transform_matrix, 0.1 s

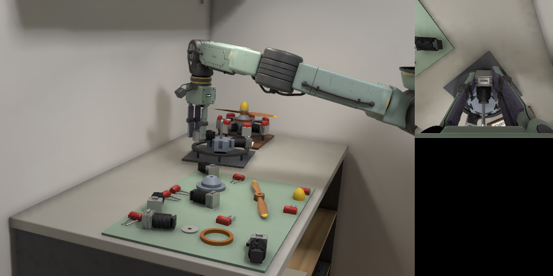R 840 -84 90, 0 0 -100, 85 -53 0, 31. Base. Camera 260 1296 442, 36 -90 -24, -92 -38 5
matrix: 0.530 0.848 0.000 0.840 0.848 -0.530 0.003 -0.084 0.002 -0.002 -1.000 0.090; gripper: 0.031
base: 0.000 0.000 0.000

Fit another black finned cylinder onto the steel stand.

matrix: 0.526 0.850 -0.001 0.839 0.850 -0.526 0.003 -0.084 0.002 -0.002 -1.000 0.084; gripper: 0.019
